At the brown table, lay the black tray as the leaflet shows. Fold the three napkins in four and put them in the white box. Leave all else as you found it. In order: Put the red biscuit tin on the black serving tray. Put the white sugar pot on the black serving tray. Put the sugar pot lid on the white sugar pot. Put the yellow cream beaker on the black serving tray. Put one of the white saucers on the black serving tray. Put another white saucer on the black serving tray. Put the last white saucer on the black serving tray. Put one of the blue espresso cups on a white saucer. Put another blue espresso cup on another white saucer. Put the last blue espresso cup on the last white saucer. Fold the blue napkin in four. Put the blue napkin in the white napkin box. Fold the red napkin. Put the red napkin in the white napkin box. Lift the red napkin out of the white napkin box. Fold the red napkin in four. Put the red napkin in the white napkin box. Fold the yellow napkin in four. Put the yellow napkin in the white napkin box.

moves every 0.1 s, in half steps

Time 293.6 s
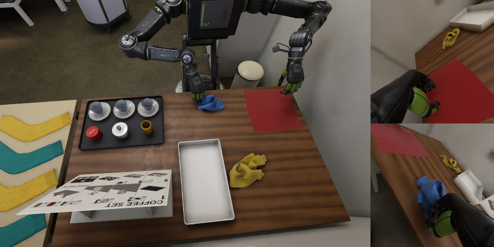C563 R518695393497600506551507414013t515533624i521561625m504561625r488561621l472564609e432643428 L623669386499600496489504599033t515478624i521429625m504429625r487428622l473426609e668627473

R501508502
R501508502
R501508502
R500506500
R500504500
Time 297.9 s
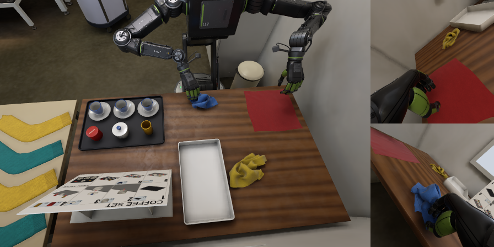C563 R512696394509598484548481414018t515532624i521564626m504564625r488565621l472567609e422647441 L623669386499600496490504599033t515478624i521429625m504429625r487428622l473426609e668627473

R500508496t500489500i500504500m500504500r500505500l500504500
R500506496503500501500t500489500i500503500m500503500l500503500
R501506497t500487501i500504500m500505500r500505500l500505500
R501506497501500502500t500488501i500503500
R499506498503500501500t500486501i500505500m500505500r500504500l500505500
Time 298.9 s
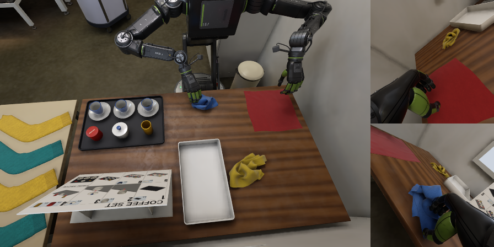C563 R514696391508599487548485414047t515514624i521576626m504576626r488577622l472579609e424646438 L623669386499600496490504599033t515478624i521429625m504429625r487428622l473426609e668627473

R500508500t501486500i500504500m500505500r500505500l500505500
R500508500r500503500
R499508498501500502500t501487500i500505500m500505500r500504500l500504500
R499508498t501490500
R499508498503500501500t500490500i500504500m500504500r500504500l501504500
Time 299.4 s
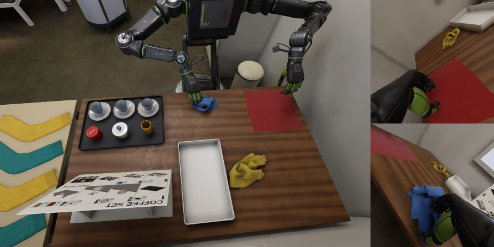C563 R515696390506599488548487413062t515505624i521582626m504582626r488582622l472585609e425646436 L623669386499600496490504599033t515478624i521429625m504429625r487428622l473426609e668627473

R499508498t500492499
R499508498i500503500m500503500r500503500
Rt500496500i500499500m500499500r500498500l500497500
Rt500510501i500494500m500496500r500493500l500493500
Rt500519500i499490499m500494499
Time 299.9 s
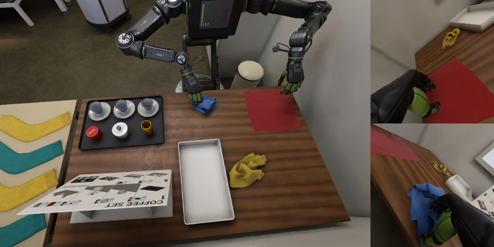C563 R515696389506599490548488413062t515504625i521580626m504582625r488580622l473582610e426646435 L623669386499600496490504599033t515478624i521429625m504429625r487428622l473426609e668627473

Rt501523499i499490499m500495499
Ri500492499m500494499r500495500l500496500
Ri500493500m500493500r500491500l500491500
Rt500502500m500492500r500490500l500489500
R498502501t499499500i500497500m500494500r500491500l500491500
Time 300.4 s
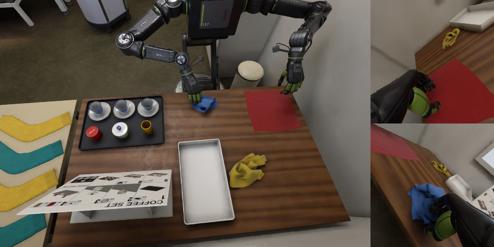C563 R515696389506599489548487413030t516525623i521568625m504571625r488569622l473570610e426646436 L623669386499600496490504599033t515478624i521429625m504429625r487428622l473426609e668627473

Ri500497500m500495500r500493500l500494500
Rl500496500
Rt499498500r500497500l500497500
Rm500498500r500498500l500497500
Rt499498501r500498500
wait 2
Ri500499501m500499501r500499500l500499500
hold
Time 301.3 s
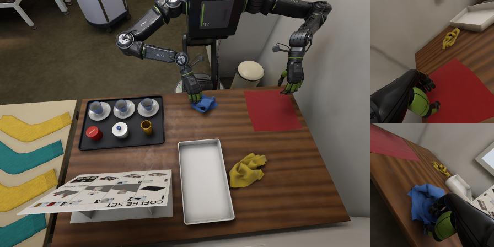C563 R515696389506599489548487413026t516524624i521566625m504566625r488561622l472563610e426646436 L623669386499600496490504599033t515478624i521429625m504429625r487428622l473426609e668627473

Rt499497500i500501500m500501500r500502500l500502500
R499500503t499497501i501505500m500505500r500507501l500507501
R497496503t499490501i501513500m500513500r500514500l500517500
R497492503t500493501i500511500r500511500l500512500
R498488505t500493500r500510499l500510499e499490498
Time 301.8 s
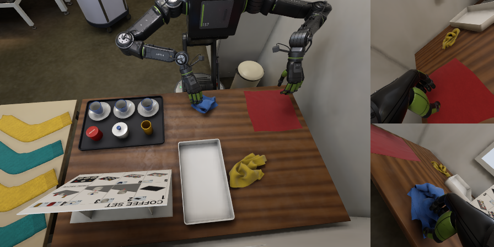C563 R515695389506599489548487413045t515517625i521577625m504577625r487574622l472578610e426646436 L623669386499600496490504599033t515478624i521429625m504429625r487428622l473426609e668627473

R498486507t500501500i500499500m500499500r500502500l500501499e499488498
R498486507501500502500m500497500
R497486508503500501500t500504500i500499500m500499500l501500500
R495486509t500504500i500499500m500499500r500495500l500494500
R494488511503500501500t501510498i500495499m500498499
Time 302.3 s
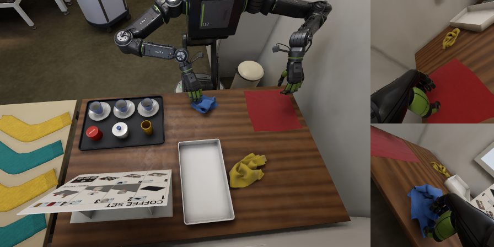C563 R514692391505599490548489413040t515520625i521575625m504576625r488573622l472575609e425644436 L623669386499600496490504599033t515478624i521429625m504429625r487428622l473426609e668627473

R494488511t500505500i500495500m500495500r500495500l500496500
R494488511503500501500t500504500i500495500m500495500r500496500l500496500
R494488511503500503500i500496500m500496500r500495500l500495500
R494488511503500503500t500503500i500495500m500495500r500496500l500495500
R495490510503500501500t500504500i500495500m500495500
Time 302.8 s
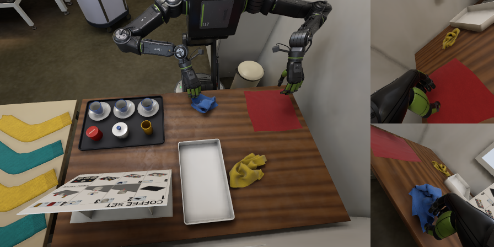C563 R513689394503600493548492413026t515527624i521567625m504568625r488566622l472568609e424642436 L623669386499600496490504599033t515478624i521429625m504429625r487428622l473426609e668627473

R497494508m500495500
Rt500503500m500499500
Rt500510497i500495498m500498499
R498498501t500504499i500498500m500499500
Rt500497501i500501501
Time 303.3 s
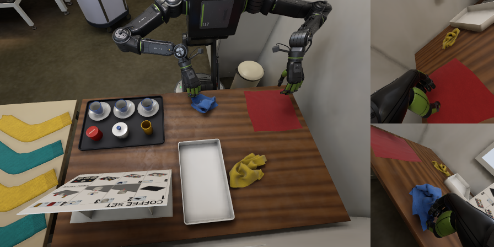C563 R512689394503600494548493413013t515535623i521562625m504564625r488565622l472567609e424641436 L623669386499600496490504599033t515478624i521429625m504429625r487428622l473426609e668627473

hold
hold
R499500503
R496504501503498501500
R496510501
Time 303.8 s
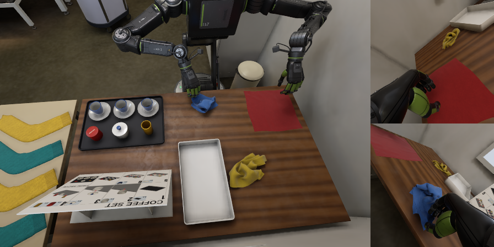C563 R512690394503600495549494413020t515529625i521564626m504564625r488565622l472567609e424641436 L623669386499600496490504599033t515478624i521429625m504429625r487428622l473426609e668627473

R496512500503498501500
R494514500503498501500
R494514500503496501500i500501500m500501500
R496512500
R497512499
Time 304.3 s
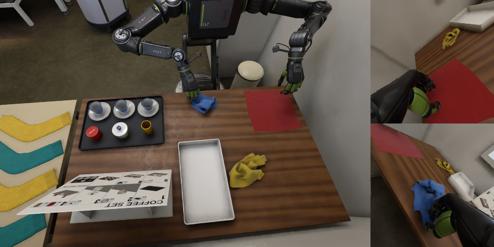C563 R511694394502600497551496414021t515529625i521565626m504565625r488565622l472567609e423642437 L623669386499600496490504599033t515478624i521429625m504429625r487428622l473426609e668627473

R499510498
R503506497
R503506497
R503506497
R501506497
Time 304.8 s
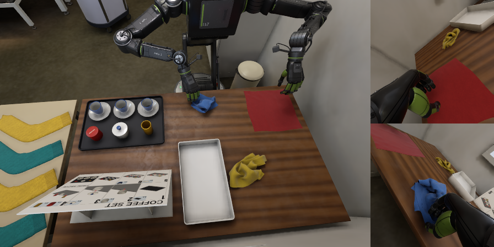C563 R511697393502600497551496414021t515529625i521565626m504565625r488565622l472567609e424643437 L623669386499600496490504599033t515478624i521429625m504429625r487428622l473426609e668627473

R500506500
R498506501
R498508501
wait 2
Rt500500499
Rt500501499i500499499m500499500
R499506503
R499504503t500500501m500501500r500497500l500497500
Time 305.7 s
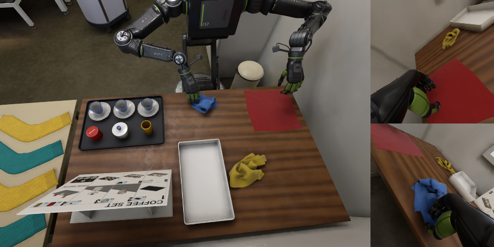C563 R512697393502600497551496414020t515529624i521564625m504564625r488565622l472567609e424644436 L623669386499600496490504599033t515478624i521429625m504429625r487428622l473426609e668627473

Rt501506499i500496500m500499500r500494500l500494500
R497504503t501514497i500493499m500497499
Rt502520494i499490497m500495498
R498502501500500500500i499492497m500495498r500497500l500498500
R498500501t501505498i500496499r500497500l500497500
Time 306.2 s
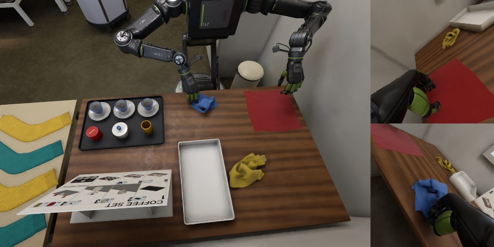C563 R512697393502600497551496414001t516543621i520557623m504560623r488559622l472561609e424644437 L623669386499600496490504599033t515478624i521429625m504429625r487428622l473426609e668627473

Rt500499501i500498500m500499501
hold
Rr500499500l500498500
R497500503i500498500m500499500r500498500
hold
R498500505t500499500i500499500l501499500
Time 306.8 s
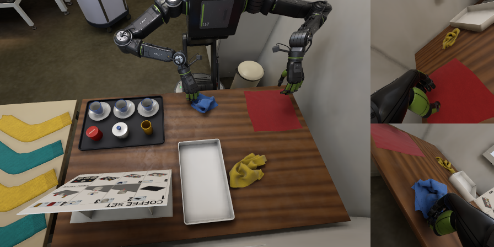C563 R511697393502600497551496414001t516541622i521556624m504558624r488555622l472557609e424644437 L623669386499600496490504599033t515478624i521429625m504429625r487428622l473426609e668627473

Rt500501500i500498500r500499500
Rt501507498i500495499m500498500
R497500503t501510497i500494498m500497500l500499500
Rt501512495i500493497m500496499r500499500
R498502505i499492497r500498500l500498500
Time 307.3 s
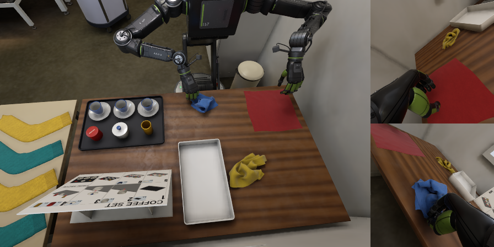C563 R511697393502600497551496414000t516542622i521556624m504555624r488554622l473556609e424644437 L623669386499600496490504599033t515478624i521429625m504429625r487428622l473426609e668627473

hold
Ri499491497m500498499
Rt501512495
R497502503
Rm500498500
R498502505
Ri500490497r500499500l500499500
Rt501513495m500498499
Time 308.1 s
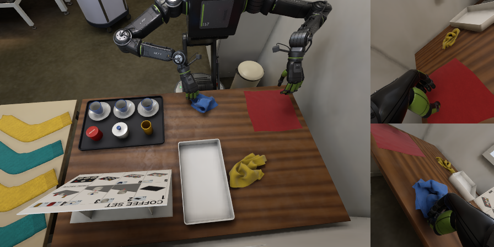C563 R511697394502600497551496414000t516542622i521555625m504554624r488552622l473554609e423644438 L623669386499600496490504599033t515478624i521429625m504429625r487428622l473426609e668627473

hold
Rm500497499
Rt501514495i499490496r500499500l500499500
R499502503
R498500501
R498496501i500489496m501497499
R496490500
R496482500r500499500l500499500
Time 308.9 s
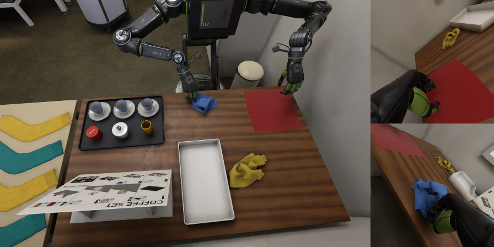C563 R510696394502600497551497414000t516543623i521556625m504554624r488550622l472552609e423643438 L623669386499600496490504599033t515478624i521429625m504429625r487428622l473426609e668627473

R496478500t501514494i499488496
R497478499m500497499
R497478499
R496478500m500496499
R496480500t501515494
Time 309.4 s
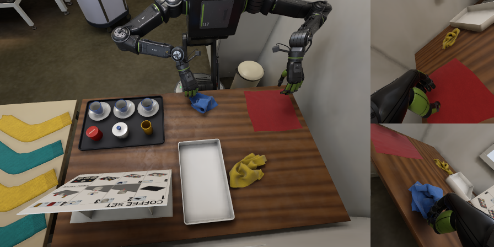C563 R509690393502600497551496414000t516543623i521555626m504553624r488550622l472552609e422641438 L623669386499600496490504599033t515478624i521429625m504429625r487428622l473426609e668627473

R496480500i499488495r500499500
R498484501l500499500e497488499
R498490501e499488498
hold
hold
Ri499487495
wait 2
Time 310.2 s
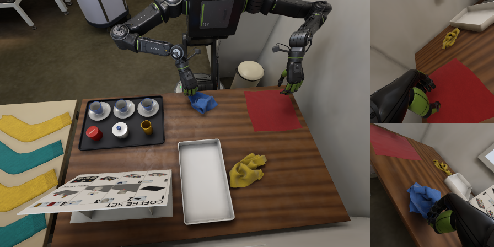C563 R509688393502600497551496414000t516543623i521555626m504553625r488549622l472551609e422638438 L623669386499600496490504599033t515478624i521429625m504429625r487428622l473426609e668627473

R498496501 L493498503500502500500
R497492499m500496498 L487498505r500501500
R494488496 L475498508500504500500
R491484495 L465498509500506500500t500499500l500501500
R490478491 L453498512500508500500t501494499i500502500m500501500
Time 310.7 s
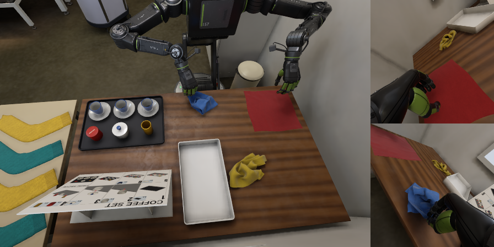C563 R508686392502600497551497414000t516543623i521555626m504552625r488549622l472551609e422637438 L619669387498600496492504600033t515478624i521429625m504429625r487429622l473426609e667627471

R489476487 L443498514500508500500t501500500i500499500m501500500r500501500
R486474486 L439500515500510500500t501495499i500503499m500502499l500501500
R486472486 L438500516500510500500t500502500i500499500m500499500r500501500l500502500
R488472485 L438500516500510500500t500495500i500503500m500501500r500501500l500501500
R486474486500502500500 L441498515500510500500t499501501i500501501m500501501r500501500l500501500
